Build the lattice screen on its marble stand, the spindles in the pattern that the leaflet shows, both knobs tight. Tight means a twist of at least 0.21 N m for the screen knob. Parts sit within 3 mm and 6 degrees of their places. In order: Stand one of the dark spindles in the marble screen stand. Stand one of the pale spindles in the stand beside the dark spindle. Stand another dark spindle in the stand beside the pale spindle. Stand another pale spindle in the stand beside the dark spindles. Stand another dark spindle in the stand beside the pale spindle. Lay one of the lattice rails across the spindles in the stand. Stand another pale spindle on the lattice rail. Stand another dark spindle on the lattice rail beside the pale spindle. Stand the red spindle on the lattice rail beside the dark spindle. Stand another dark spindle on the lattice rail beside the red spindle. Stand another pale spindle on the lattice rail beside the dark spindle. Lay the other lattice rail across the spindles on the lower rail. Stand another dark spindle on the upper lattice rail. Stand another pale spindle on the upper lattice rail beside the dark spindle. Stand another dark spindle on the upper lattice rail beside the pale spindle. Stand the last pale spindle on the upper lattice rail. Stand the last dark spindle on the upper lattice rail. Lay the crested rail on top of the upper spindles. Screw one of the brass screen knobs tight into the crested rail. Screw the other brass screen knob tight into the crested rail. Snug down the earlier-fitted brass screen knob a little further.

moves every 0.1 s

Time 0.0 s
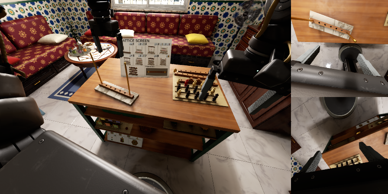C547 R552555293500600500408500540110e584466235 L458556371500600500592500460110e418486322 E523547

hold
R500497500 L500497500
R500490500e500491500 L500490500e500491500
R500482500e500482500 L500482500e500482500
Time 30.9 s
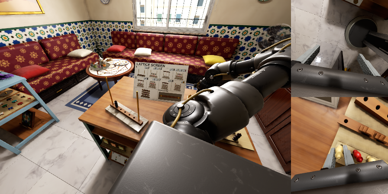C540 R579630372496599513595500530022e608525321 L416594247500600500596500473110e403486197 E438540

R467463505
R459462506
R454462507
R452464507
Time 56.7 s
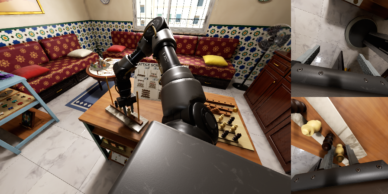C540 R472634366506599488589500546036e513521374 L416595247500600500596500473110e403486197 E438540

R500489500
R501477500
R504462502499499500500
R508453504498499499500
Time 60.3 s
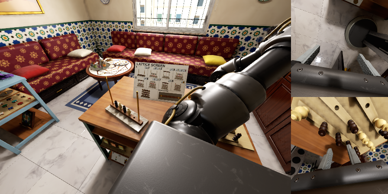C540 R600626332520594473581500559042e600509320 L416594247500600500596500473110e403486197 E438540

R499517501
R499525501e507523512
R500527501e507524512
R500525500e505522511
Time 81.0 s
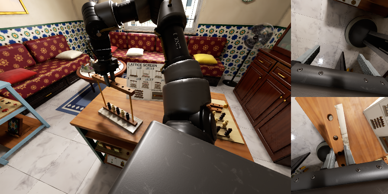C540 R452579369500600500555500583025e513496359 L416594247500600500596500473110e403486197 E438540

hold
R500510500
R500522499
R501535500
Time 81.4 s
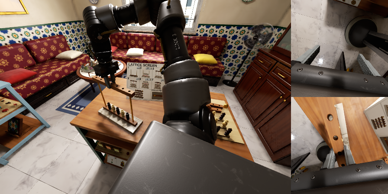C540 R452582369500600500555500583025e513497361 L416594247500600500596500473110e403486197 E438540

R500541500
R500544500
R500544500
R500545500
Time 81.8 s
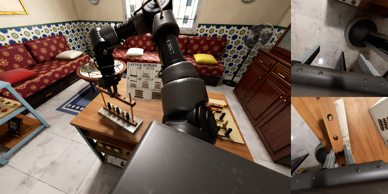C540 R452600369500600500555500583025e509505365 L416594247500600500596500473110e403486197 E438540

R500544500e491527514
R500540499e491525512
R500534500
R500526500
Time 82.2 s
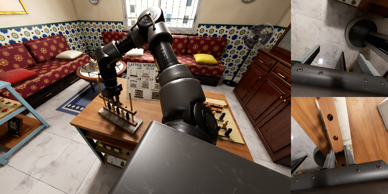C540 R452617369500600500555500583025e505515370 L416594247500600500596500473110e403486197 E438540

R500517500
R500512499
R500510500
R500507500
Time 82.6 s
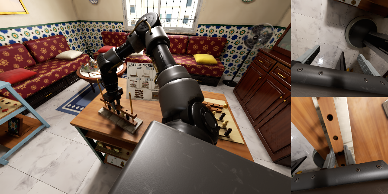C540 R452623369500600500555500583025e504518371 L416594247500600500596500473110e403486197 E438540

hold
hold
hold
R500499499500500500515
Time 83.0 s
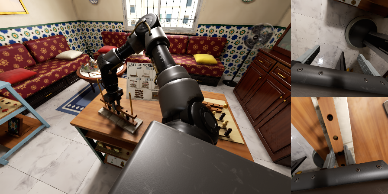C540 R452624369500600500555500583025e503519371 L416594247500600500596500473110e403486197 E438540

hold
hold
hold
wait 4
R500498500 L500498500
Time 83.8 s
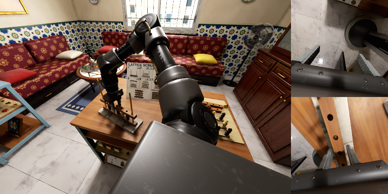C540 R452624369500600500555500583040e503519371 L416594247500600500596500473110e403486197 E438540

R500492500e501492500 L500491500e500492500
R500483500e501483501 L500482500e500483500
R500474500e501476500 L500475500e501476499
R501472500e502474499 L501472499e502475497
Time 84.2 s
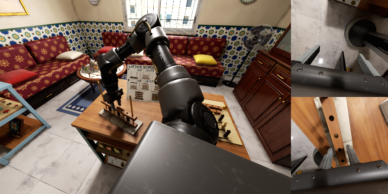C540 R452623369500600500555500583040e504518371 L416594247500600500596500473110e403486197 E438540

R501474500e502476499 L500475499e501476498
R500477500e501477500 L500477500e500477499
R500481500e499480501 L500481500e499480502
R500487500e498483501 L500486500e497483504
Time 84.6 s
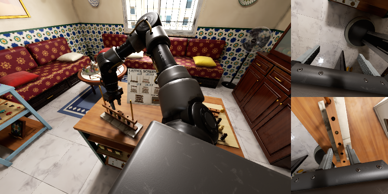C540 R452622369500600500555500583040e504517371 L416593247500600500596500473110e403484196 E438540

R500494500
hold
hold
hold
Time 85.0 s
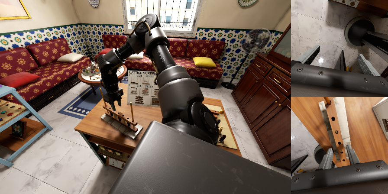C540 R453624369500600500555500583040e503519371 L416595247500600500596500473110e403486197 E438540

hold
R511498504500501501500
R524497509500502501500
R540498512500503501500
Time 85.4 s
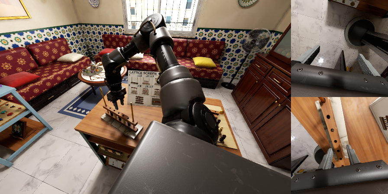C540 R458623371499600500557500582040e509519373 L416594247500600500596500473110e403486197 E438540

R551498513501503501500
R558499512501503501500
R559499510501502501500
R560500508501502500500e571526502
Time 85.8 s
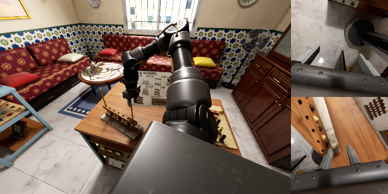C540 R481623375497600501559500580040e532523375 L416594247500600500596500473110e403486197 E438540

R558501506501502500500
R544502504
R529502502
R519500502500501499500e523527498
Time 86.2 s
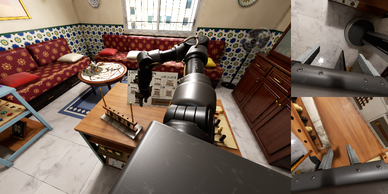C540 R496624376497600502561501579040e555536374 L416594247500600500596500473110e402486197 E438540

R517500502e521526497
R517500502e518521496
R518500501e516507494
R519500501e516492492
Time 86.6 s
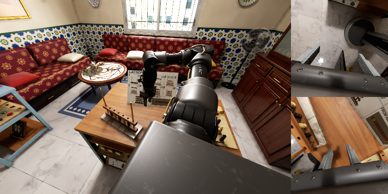C540 R503623377497600502561501579040e563544372 L416594247500600500596500473110e403486197 E438540

R527501501501501500500e519463484
R536501501e522448477
R545501501500502500500
R551502501500502500500
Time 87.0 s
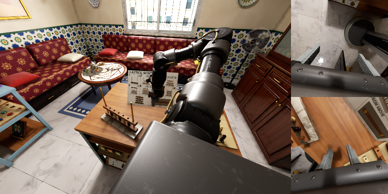C540 R518624378497600502562500578040e571528365 L416594247500600500596500473110e403486197 E438540

R558503502500502501500
R562504501501503501500
R562504500501504501500
R561505498501504501500
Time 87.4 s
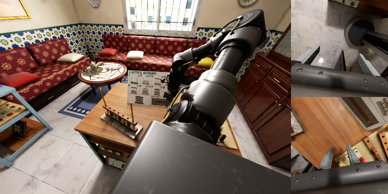C540 R541626378495600504566500575040e582516351 L416594247500600500596500473110e403486197 E438540

R560505498501504501500
R561506497501506501500
R560507496502507501500
R559508494502508502500
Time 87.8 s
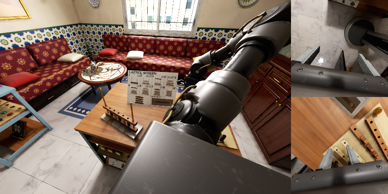C540 R565628377494600507571500570040e591512338 L416594247500600500596500473110e403486197 E438540

R559509492503509503500
R559511489503511503500
R557512487504512503500e526511466
R556514485505514503500
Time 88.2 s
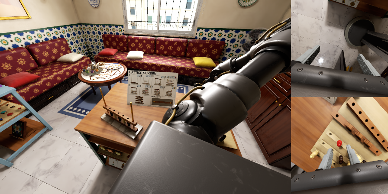C540 R588633372490599512581501558040e600514326 L416594247500600500596500473110e403486197 E438540

R555515484506516503500
R552517484506516503500
R546517486505514503500e514514478
R535517489504510502500e509512488
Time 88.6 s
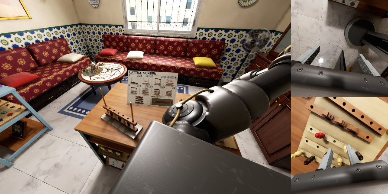C540 R608640366489597522591501541040e609521313 L416594247500600500596500473110e402486197 E438540

R523514493503507500500
R511509497
hold
hold
hold
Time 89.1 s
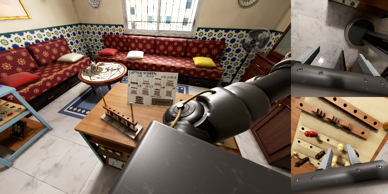C540 R612643365491597524593500537040e611524311 L416594247500600500596500473110e403486197 E438540

hold
hold
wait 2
R500508501
R500517501
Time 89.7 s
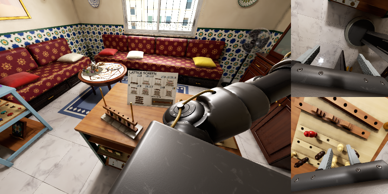C540 R612645365491597524593500537040e611525312 L416594247500600500596500473110e403486197 E438540

R500526501
R501528499
R500525499
R500518499
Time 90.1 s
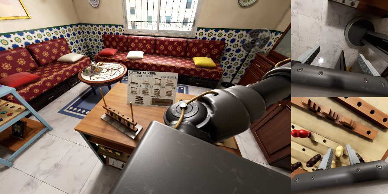C540 R612655365491597524593500537040e613534314 L416594247500600500596500473110e402486197 E438540

R500510500
R500504500500500500500
R500500500
R500499500500500500460
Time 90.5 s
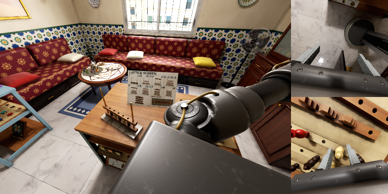C540 R612657365491597524593500537040e613536315 L416594247500600500596500473110e403486197 E438540

hold
hold
hold
hold
hold
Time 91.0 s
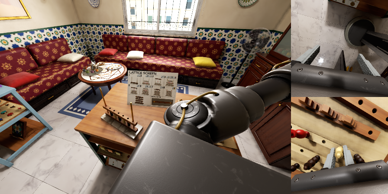C540 R612657365491597524593500537022e613536315 L416594247500600500596500473110e403486197 E438540

R500490499
R498479499
R488472501
R474471502
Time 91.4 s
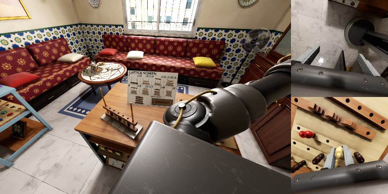C540 R609649365491597524593500537022e612530314 L416594247500600500596500473110e402486197 E438540

R462470503e491474500
R454470504e485469508
R450471505e479467517
R448472505
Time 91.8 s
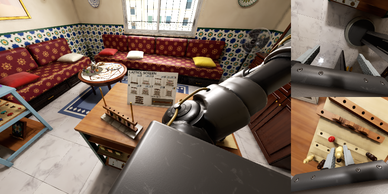C540 R594638367491597524593499537022e606517317 L416594247500600500596500473110e403486197 E438540

R446473505
R447474505
R448475505
R446476506
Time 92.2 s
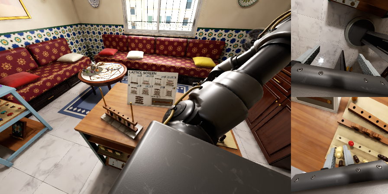C540 R570626370491597524593499537022e598507323 L416594247500600500596500473110e403486197 E438540

R445478506e479486520
R445480506e481491521
R446481507
R445482507
